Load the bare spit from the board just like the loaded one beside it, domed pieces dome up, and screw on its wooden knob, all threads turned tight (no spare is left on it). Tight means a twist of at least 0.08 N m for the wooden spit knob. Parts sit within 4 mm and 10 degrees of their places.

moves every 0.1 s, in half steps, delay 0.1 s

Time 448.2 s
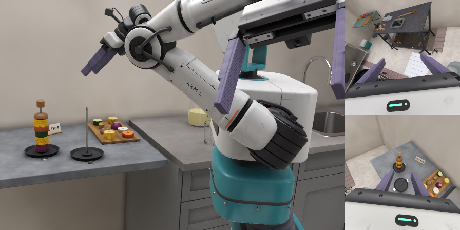C515 R428547557437575521532501595061e508541590 L531521347474566429424531557128e490511428

R487508522502514496500
hold
hold
hold
R500500500
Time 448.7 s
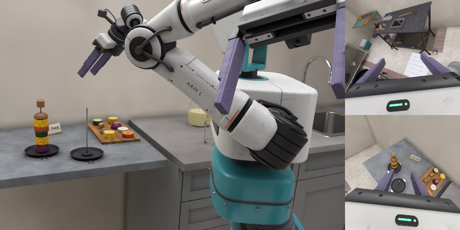C515 R426548559440576525538500592061e508539590 L531521347474566429424531557128e490511428

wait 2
R509520532
R516542565
R521556582
R521560585
R519562587501508502500
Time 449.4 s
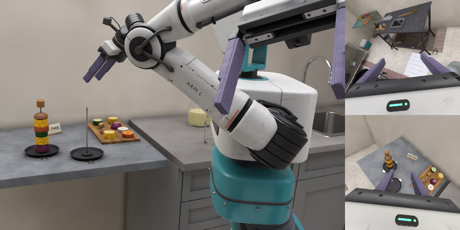C515 R430557573439576525538500592061e521546600 L531521348474566429424531557128e490511428

R519562587503516503500
R518564588503516503500
R519564589501516504500
R520562588501516504500
R520560588503516503500
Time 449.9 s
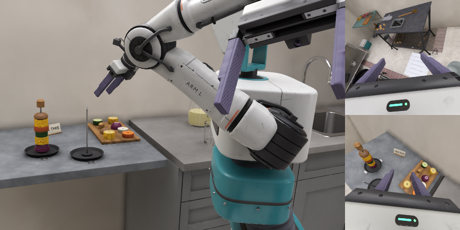C515 R435575598441573534550500587061e539552607 L531521348474566429424531557128e490511428

R522560590503516503500
R523560591503516503500
R523558591503516503500
R523558591504516505500
R522560587504516505500
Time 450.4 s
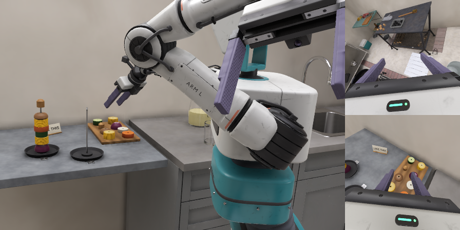C515 R441591623445570544562500578061e552552608 L531521347474566429424531557128e490511428

R518560579503514503500
R508552559501508502500
R500540534
R499522514500502500500
hold
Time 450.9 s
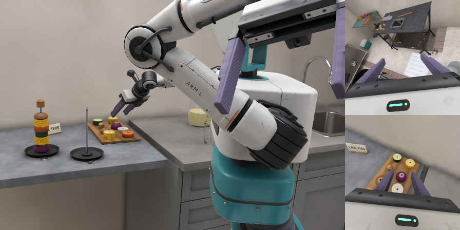C515 R444605639447569550569500573061e554553608 L531521348474566429424531557128e490511428

R499500498
hold
hold
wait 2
R494522505
R487544509
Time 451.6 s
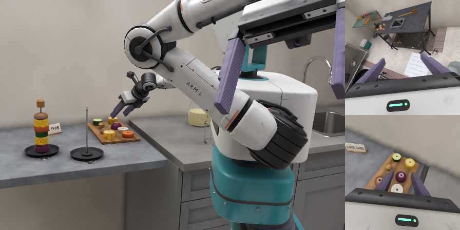C515 R443607639448569550569500572061e553553608 L531521347474566429424531557128e490511428

R485552510
R488544510
R492534509
R494524508
hold
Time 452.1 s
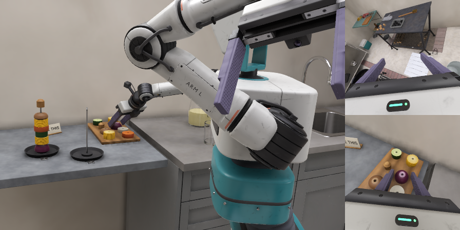C515 R440618642448569550569500572061e549556608 L531521347474566429424531557128e490511428

hold
R500498500
hold
R500500500500500500497
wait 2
R500500500500500500497
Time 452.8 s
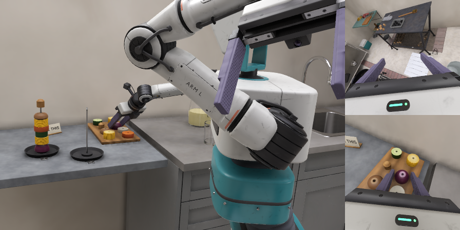C515 R440618642447569550569500572058e548556608 L531521347474566429424531557128e490511428

hold
R500500500500500500497
hold
R500500500500500500497
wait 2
R500500500500500500496
R500500500500500500509
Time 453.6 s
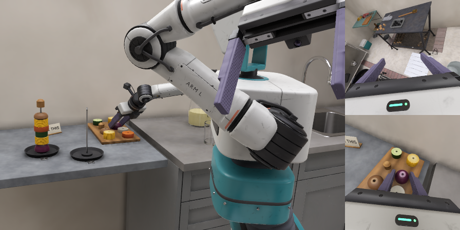C515 R440618642447569550569500572051e548556608 L531521347474566429424531557128e490511428

hold
R500500500500500500497
R500500500500500500496
R500500500500500500509
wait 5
R498468491500500500509
R495436478
R492422457500496500509
R488424440500492500500
R484432426500488500500
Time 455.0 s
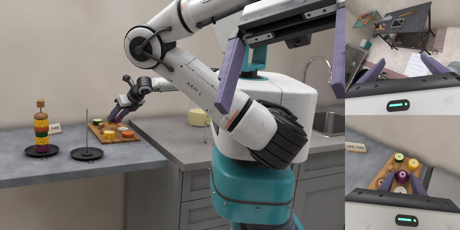C515 R438605635446569549568500574051e549554608 L531521347474566429424531557128e490511428

R482440421500486500500
R482444418500486500500
R481446416500486500500e475494498
R481448413500486500509e468492496
R482452412500488500500e462496496
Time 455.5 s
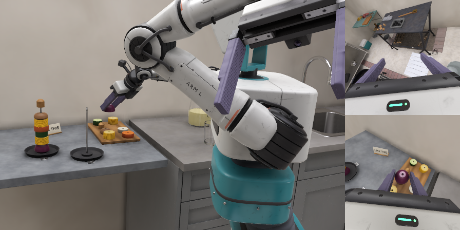C515 R433588613440568542558500582051e543553607 L531521347474565429424531557128e490511428

R483456409500488500500e457500492
R483458407500488500500e451498489
R484462405499488498500e447494488
R484464405500488500500e445494482
R484470405500488500500e446492478
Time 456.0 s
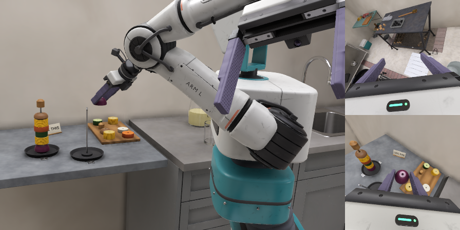C515 R429577587436569535548500588051e530552604 L531521347474566429424531557128e490511428

R486474404500486500500
R486480404500486500500
R487486411500488500500
R491498437
R493508464498496501500
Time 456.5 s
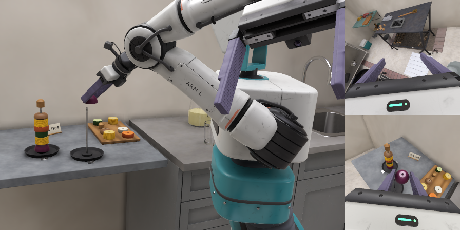C515 R425571562433569528537499593051e515551597 L531521347474566429424531557128e490511428

R497508484
hold
hold
hold
R500502500
R498506501499502498500
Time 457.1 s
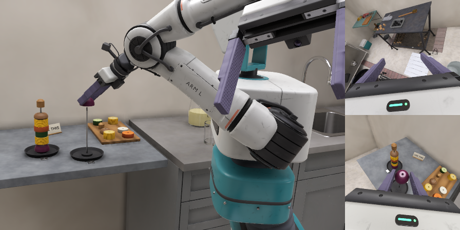C515 R425573559432568526536500593051e515551596 L531521347474566429424531557128e490511428

R498510501
R500512500
R500512500
R500512500
R500510500
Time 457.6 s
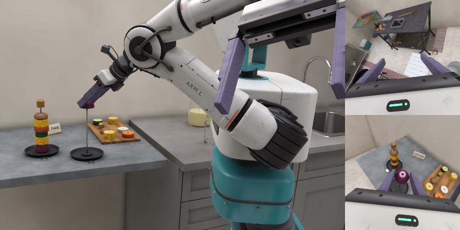C515 R424575559433569527537501593051e515552596 L531521347474566429424531557128e490511428

R501510502
R501508502
hold
R500502500
hold
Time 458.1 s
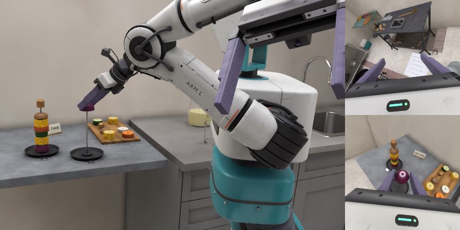C515 R425577559433569527537501593051e515553597 L531521347474566429424531557128e490511428

hold
R500532500
R500566500
R498580501501500502500
R501580502e514522507
R501580502e511520504
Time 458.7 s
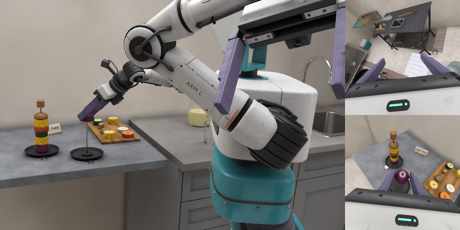C515 R425591559433569527537500593051e518558598 L531521347474566429424531557128e490511428

R500580500e507522502
R500580500
R501576502
R501562502
R500546500
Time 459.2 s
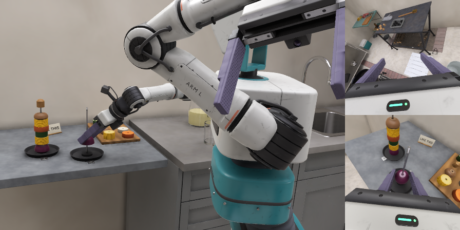C515 R425613559432569527537500593051e519565598 L531521347474566429424531557128e490511428

R500532500
R500522500502500499513
hold
R501502502
hold
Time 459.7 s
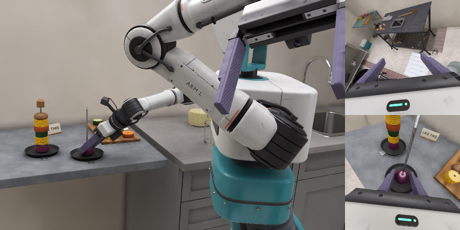C515 R425619559433569527537499593051e519567597 L531521347474566429424531557128e490511428

hold
hold
hold
hold
R523476499
R547452502
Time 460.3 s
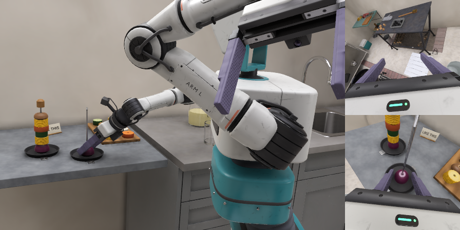C515 R427617559433569527537499593064e520566598 L531521348474566429424531557128e490511428

R558444527499504498500
R557450557499510498500
R546460581499512498500
R536468593499512498492
R526474601499512498500
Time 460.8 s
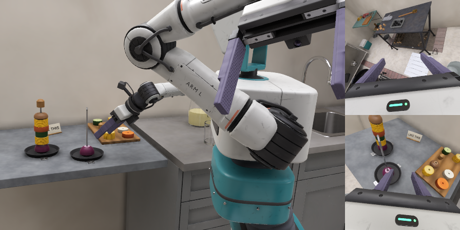C515 R440605575436570532544500590064e538558606 L531521347474566429424531557128e490511428

R518478603500512497500
R509490603500512497500
R503500595499510498500
R496514569499506498500
R493522538
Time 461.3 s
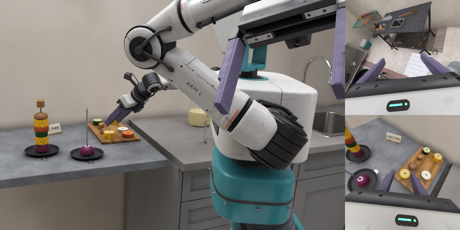C515 R442603600440571536552500585056e551553608 L531521348474566429424531557128e490511428

R493518514
hold
hold
hold
R500500500
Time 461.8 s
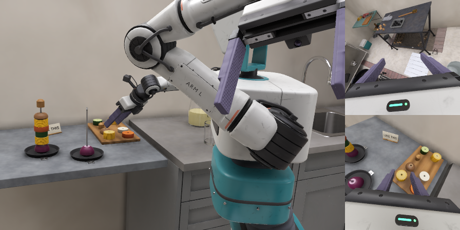C515 R442605602440571537552500585056e550554608 L531521347474566429424531557128e490511428

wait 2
R493522504
R487544506
R485550510
R487544509
R490534506
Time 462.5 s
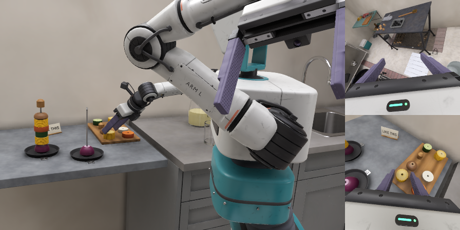C515 R439615604440571537552500585056e548556608 L531521348474566429424531557128e490511428

R491522505
R494512502
R498504501
hold
hold
hold
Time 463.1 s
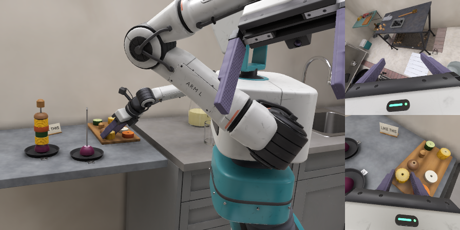C515 R437618605440571537552500585056e546557608 L531521347474566429424531557128e490511428

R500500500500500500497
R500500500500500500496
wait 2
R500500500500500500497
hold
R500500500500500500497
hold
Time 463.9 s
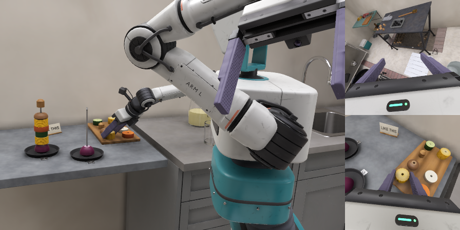C515 R437618605440571537552500585046e546557608 L531521347474566429424531557128e490511428

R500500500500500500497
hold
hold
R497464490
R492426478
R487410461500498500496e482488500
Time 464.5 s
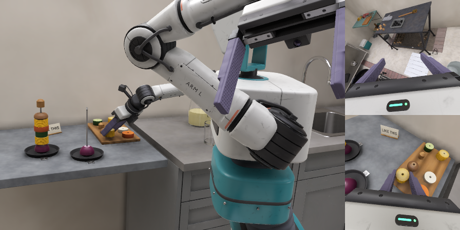C515 R437610602440571537552500585045e546556608 L531521348474565429424531557128e490511428

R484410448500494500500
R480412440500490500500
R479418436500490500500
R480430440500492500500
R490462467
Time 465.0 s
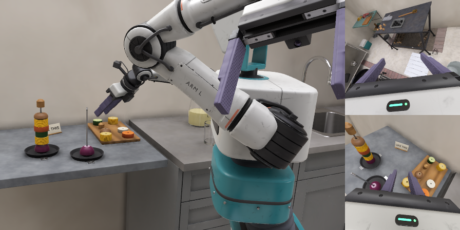C515 R432587587438571532546500589040e535554606 L531521347474565429424531557128e490511428

hold
hold
R514526517500502500515
R528552529
R533570538500502500500
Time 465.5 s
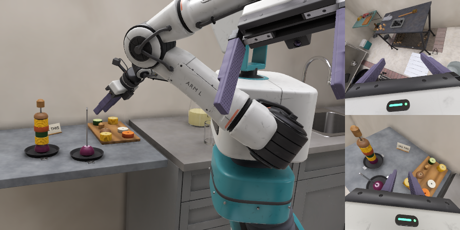C515 R434592589438571533546500589040e539555606 L531521347474566429424531557128e490511428

R530572541500504500500
R523560530
R514540519500502500500
R506520510
R503508503
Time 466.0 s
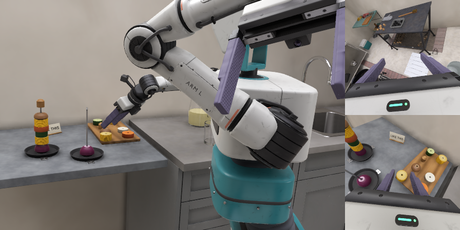C515 R440605596439571534548500588055e547554608 L531521347474566429424531557128e490511428

hold
hold
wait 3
R493520504
R485542507
R482550507
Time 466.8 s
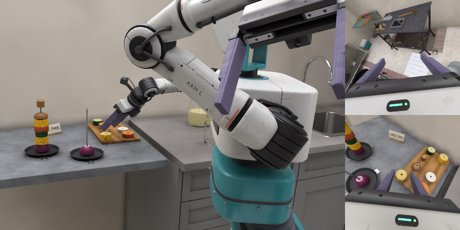C515 R438610597439571534549500587055e546555608 L531521347474566429424531557128e490511428

R485546507
R490536506
R491524505
R496512501
hold
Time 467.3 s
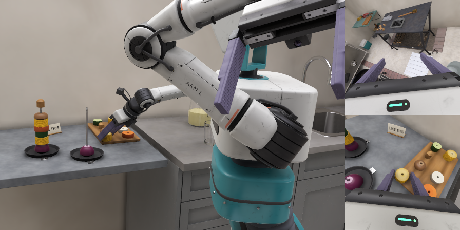C515 R435618598439571534549500587055e543558607 L531521347474566429424531557128e490511428

R500500500
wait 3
R500500500500500500497
hold
hold
R500500500500500500497
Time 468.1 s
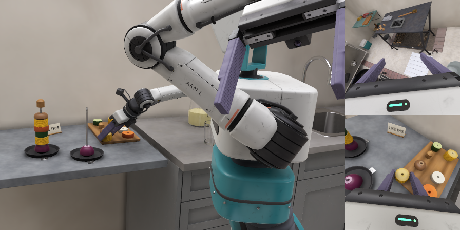C515 R435618598439571534548500587052e543558607 L531521347474566429424531557128e490511428

hold
R500500500500500500497
hold
R500500500500500500497
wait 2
R499464493
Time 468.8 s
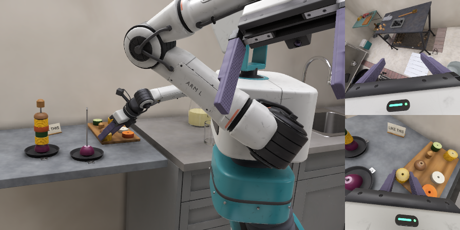C515 R435618598439571534548500587045e543558607 L531521347474566429424531557128e490511428

R494428484
R489412472500498500500
R485410461500496500500
R481410453500494500500
R481412448500492500500e458486491
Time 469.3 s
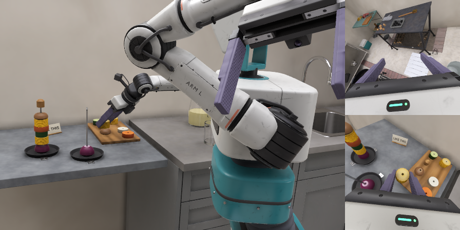C515 R433598591438571533547500588044e538556606 L531521347474565429424531557128e490511428

R480416443500492500500
R480418440500494500500
R479426433500494500500
R481434426500494500500
R483452422500494500500
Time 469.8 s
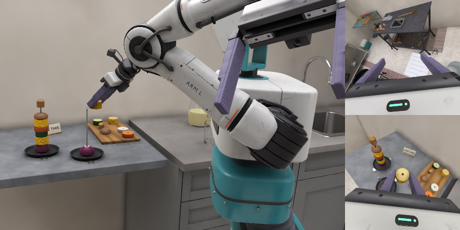C515 R427576574436571528540500591044e522552600 L531521348474565429424531557128e490511428

R486470422500494500500
R490494443
R495510467
R500512487
hold
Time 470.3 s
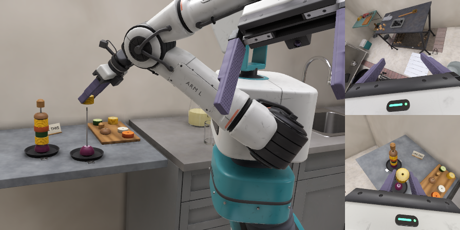C515 R425572559435572526538500593045e513552595 L531521347474566429424531557128e490511428

hold
hold
R499504498
R499508498
R500512500
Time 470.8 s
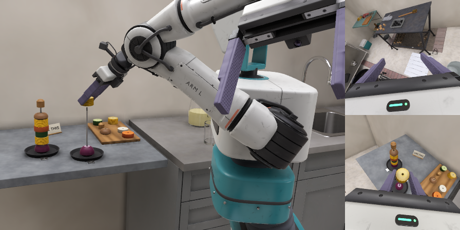C515 R425573559435572526538500593044e513552595 L531521347474566429424531557128e490511428

R500512500
R500510500
R500510500
R501512502
R501512502500500500496
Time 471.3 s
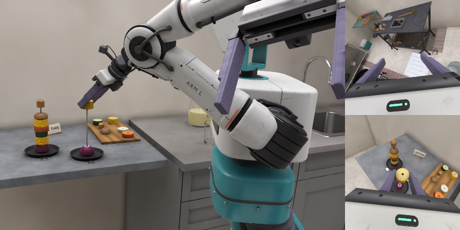C515 R425577559435572526538500593044e514553596 L531521347474566429424531557128e490511428

R500506500500500500509
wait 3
R500500500500500500497
R500500500500500500509
R500500500500500500509
R500500500500500500509
hold
hold
R500532500
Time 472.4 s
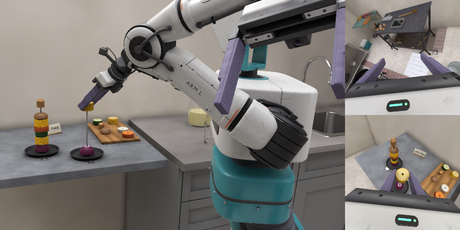C515 R425577559435572526538500593044e514554596 L531521347474566429424531557128e490511428

R500568500
R500584500e516522510
R498584501498498501509
R500584500
R500580500500500500500
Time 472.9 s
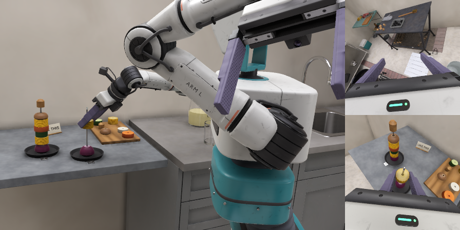C515 R424598559435571525537501593044e518560598 L531521347474566429424531557128e490511428

R500568500
R500552500
R502536499
R502524499500500500513
R500512500
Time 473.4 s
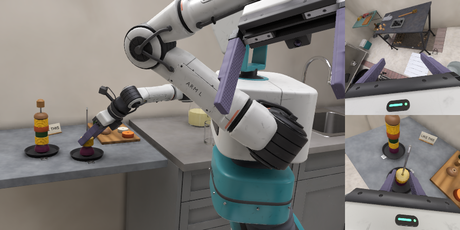C515 R425612559435571526537500593057e518565597 L531521348474566429424531557128e490511428

hold
hold
R524476498
R547450499
R552446524500502500500
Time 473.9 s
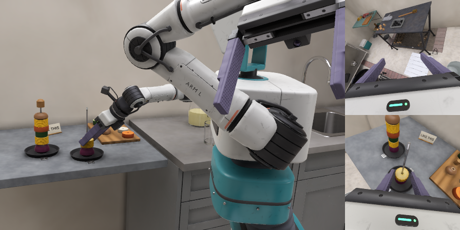C515 R429607558435571526537500593057e521563599 L531521347474566429424531557128e490511428

R547458555501506502500
R535474583501514502500
R524488601501522502500
R515498609501522502500
R509502611501518502500
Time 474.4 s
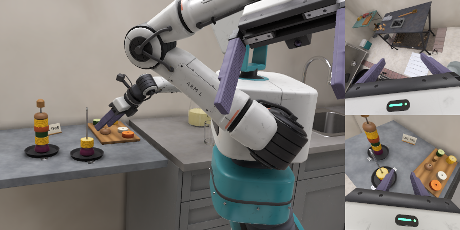C515 R438601581438570535549500587057e537558606 L531521347474566429424531557128e490511428

R500502611501516502500
R492502610503518503494
R483500609503518503500e511490504
R478498609501518502500
R471498604501516502500
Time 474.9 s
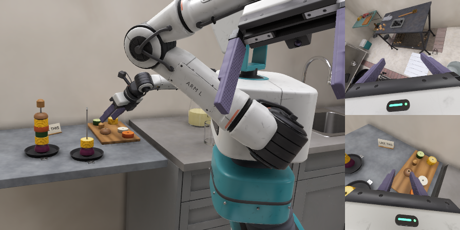C515 R435601612443568546563500578051e544555607 L531521347474566429424531557128e490511428

R464500599504516502500
R459498599504518502500
R454500597503520503500
R453504596503518503500
R455512589503514503500
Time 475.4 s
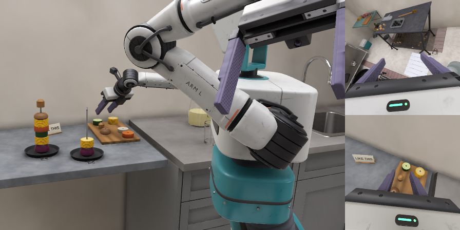C515 R424601639451567556575500566051e532558604 L531521347474566429424531557128e490511428

R465518564
R477522538501502502500
R487514516
R494506502
hold
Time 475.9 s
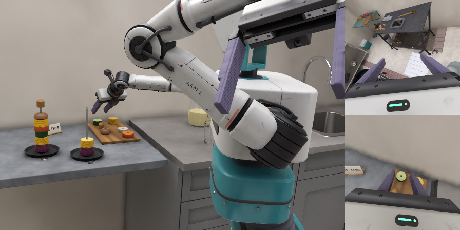C515 R419605650452566558577500563051e526561601 L531521347474566429424531557128e490511428

hold
hold
R495522504e493498498
R489544509
R486548512
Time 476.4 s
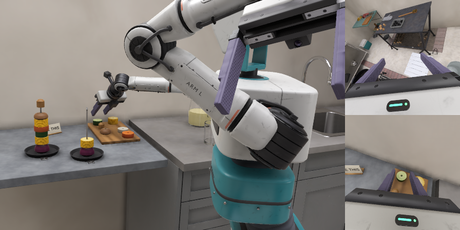C515 R418610650452566558577500563051e524561601 L531521347474566429424531557128e490511428

R489546512
R492534509
R494524505
R497512503
hold
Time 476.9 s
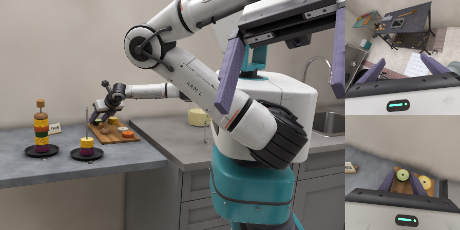C515 R416618653452566558577500563051e521564599 L531521347474566429424531557128e490511428

R500500500
hold
R500500500500500500497
R500500500500500500496
hold
R500500500500500500497
hold
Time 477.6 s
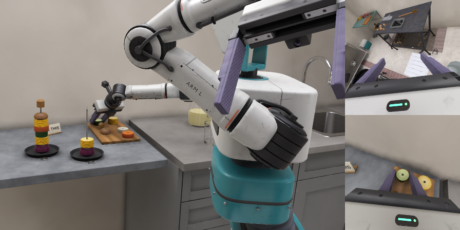C515 R416618653452566558577500563044e521564599 L531521347474566429424531557128e490511428

R500500500500500500497
hold
hold
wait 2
R501466486
R501434470
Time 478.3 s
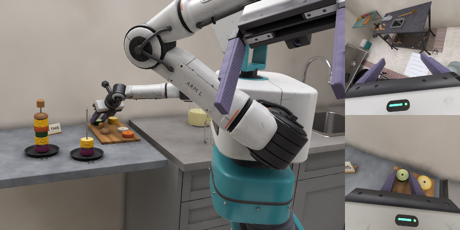C515 R416618652453566558577500563042e521563599 L531521348474566429424531557128e490511428

R503422448500494500500
R503428426500486500500
R502434414500484500500
R503442408500484500500
R503446405500484500500
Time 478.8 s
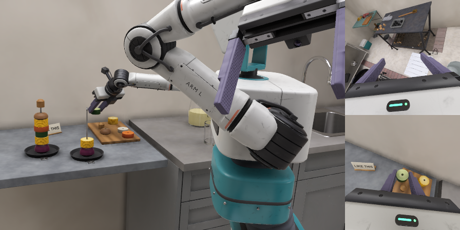C515 R416598634447566553571500571042e527558603 L531521348474565429424531557128e490511428

R506450403499484498500
R506454400499484498500
R508456398500484500500
R509458397500484500500e493486498
R511462396499484498500
